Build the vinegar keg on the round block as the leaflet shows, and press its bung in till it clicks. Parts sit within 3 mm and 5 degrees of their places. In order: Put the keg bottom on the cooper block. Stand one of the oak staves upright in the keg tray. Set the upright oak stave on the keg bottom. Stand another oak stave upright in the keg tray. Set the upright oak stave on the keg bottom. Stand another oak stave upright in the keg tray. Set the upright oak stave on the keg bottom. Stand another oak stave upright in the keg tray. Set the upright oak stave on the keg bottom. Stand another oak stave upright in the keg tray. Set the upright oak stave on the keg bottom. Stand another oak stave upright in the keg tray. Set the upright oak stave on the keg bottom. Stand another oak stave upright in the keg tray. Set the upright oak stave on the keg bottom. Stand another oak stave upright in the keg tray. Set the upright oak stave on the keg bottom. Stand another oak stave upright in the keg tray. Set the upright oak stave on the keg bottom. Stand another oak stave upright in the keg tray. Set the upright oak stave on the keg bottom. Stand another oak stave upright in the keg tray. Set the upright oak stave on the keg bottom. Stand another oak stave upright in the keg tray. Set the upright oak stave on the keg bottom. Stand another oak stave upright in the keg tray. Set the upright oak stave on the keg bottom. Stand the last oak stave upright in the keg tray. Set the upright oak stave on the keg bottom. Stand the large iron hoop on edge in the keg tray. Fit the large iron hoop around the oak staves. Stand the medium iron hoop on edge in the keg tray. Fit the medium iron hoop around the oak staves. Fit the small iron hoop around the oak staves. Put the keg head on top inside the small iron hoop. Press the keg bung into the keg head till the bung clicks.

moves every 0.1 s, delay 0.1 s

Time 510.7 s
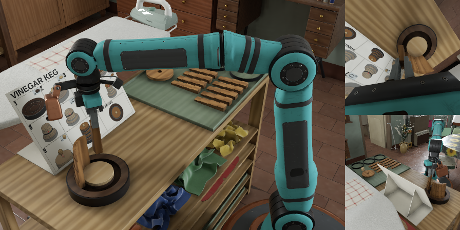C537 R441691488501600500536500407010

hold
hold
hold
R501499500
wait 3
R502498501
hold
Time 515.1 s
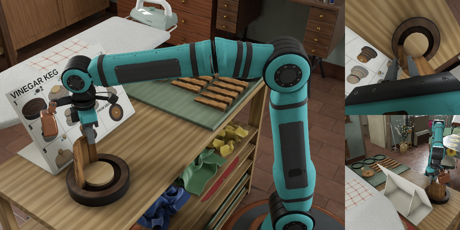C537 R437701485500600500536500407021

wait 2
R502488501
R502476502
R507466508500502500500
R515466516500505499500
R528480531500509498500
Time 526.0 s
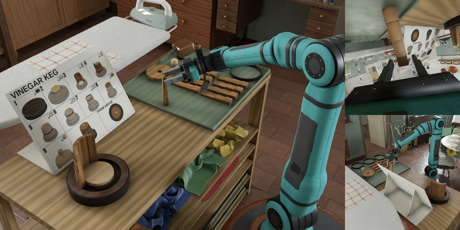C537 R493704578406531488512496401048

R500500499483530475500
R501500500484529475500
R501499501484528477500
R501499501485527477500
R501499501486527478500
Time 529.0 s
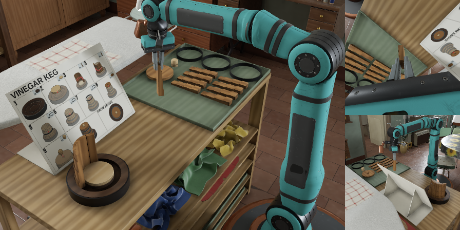C537 R488686566500600501406500465010

R476500445499476500500
R476500444499476500500
R476500444499476500500
R476499444499475501500
R476499444499475501500
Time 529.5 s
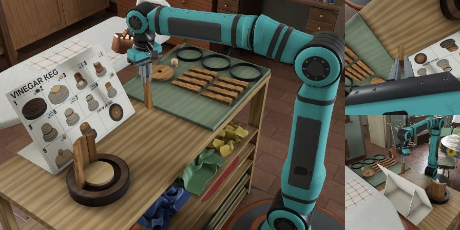C537 R477686543501600501424501436010

R476499445499475501500
R476500445500476501500
R476500445500476500500
R476500444500476500500
R476500444499475500500
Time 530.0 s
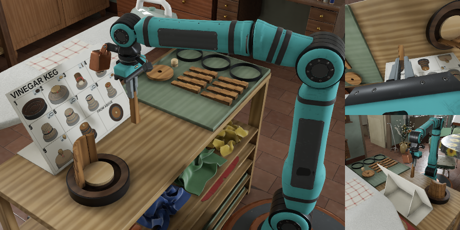C537 R467686521500600501450501413010

R476500445499475501500
R476500446499476501500
R477501447499477500500
R477503454499481500500
R478506462499486500500
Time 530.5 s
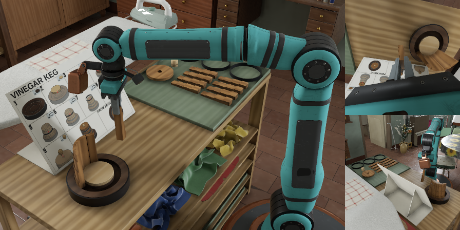C537 R457687499500600501482501402010

R479509471
R480512477499496500500
R481513481
R483512484
R488508490500500501500
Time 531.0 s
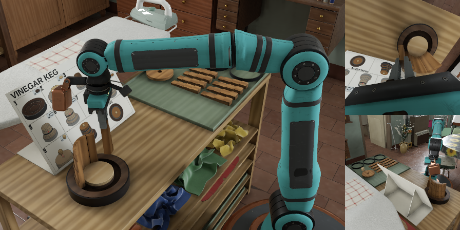C537 R448691488501600500492500400010

R494504494
hold
hold
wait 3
R502498501
R503498502
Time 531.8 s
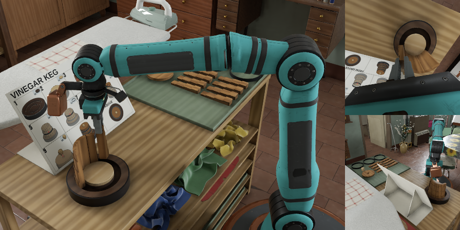C537 R445693486500600500492500400010

hold
R502498501
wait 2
R501499500
R500501500
R499504499
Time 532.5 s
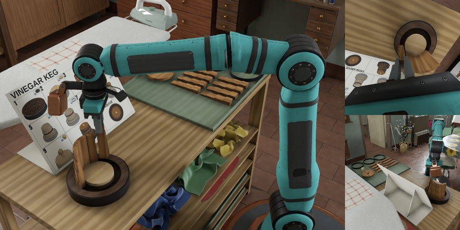C537 R445693486500600500492500400010

R498505499
R497505499
R497505499
R498505499
R498506499
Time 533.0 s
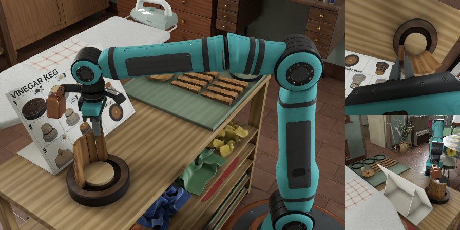C537 R444696486500600500492500400010

R499506499
R500506500
R501506500
R501506500
R501506500
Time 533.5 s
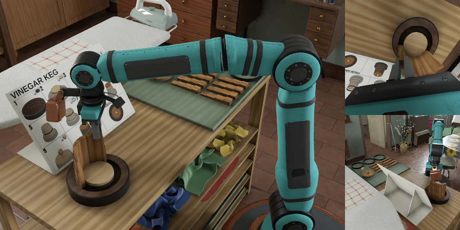C537 R443699486500600500492500400010

R501506500
R501506500
R501504500
hold
R501498500
hold
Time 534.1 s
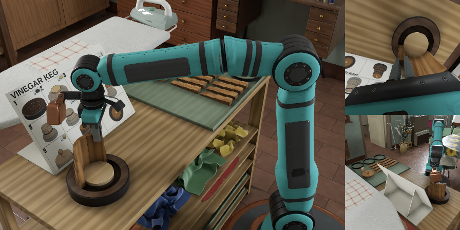C537 R443701486500600500492500400010

hold
hold
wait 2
R502499501500500500514
R502499501500500500511
hold
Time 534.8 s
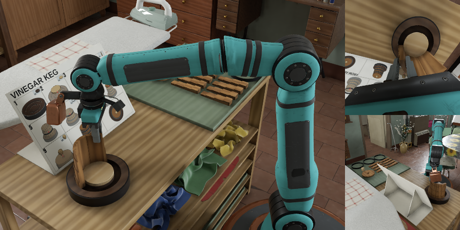C537 R443701486500600500492500400024

hold
hold
hold
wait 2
R501485500
R501471501
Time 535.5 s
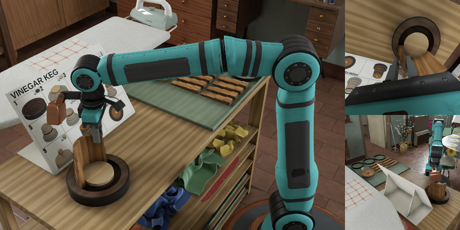C537 R443701486500600500492500400021

R504457507500501500500
R508450516500502499514
R516451533499504498500
R523455550499506497500
R530462564499507496500
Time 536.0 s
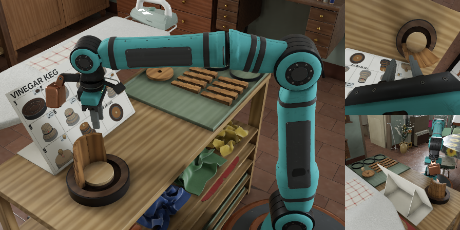C537 R445686490501600500490500400035

R533467571499508496500
R535474574499508496500
R535480576499509495500
R536488577499509495500
R535493578499509495500
